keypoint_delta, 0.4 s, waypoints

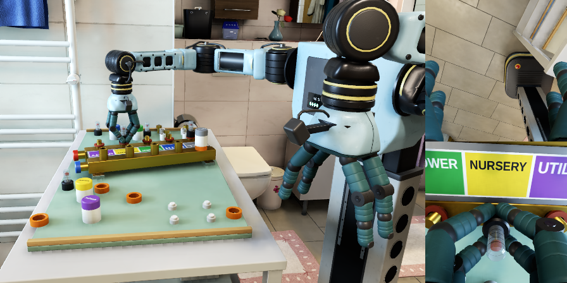R -255 346 1079, 0 100 0, -90 0 -43, 0, tips 18 -8 131, 19 7 131, -19 9 131, -19 -7 131. L 161 225 433, 0 100 0, -54 0 84, 112, tips 19 66 131, 19 -66 131, -19 -66 131, -19 66 131. Base. Camera 432, 1 31 95, 100 -4 0

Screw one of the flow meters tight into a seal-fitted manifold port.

R501500501498500481498500516t500538467i500452443m500450444r500548443 L500500500500500500500500500 B500500500
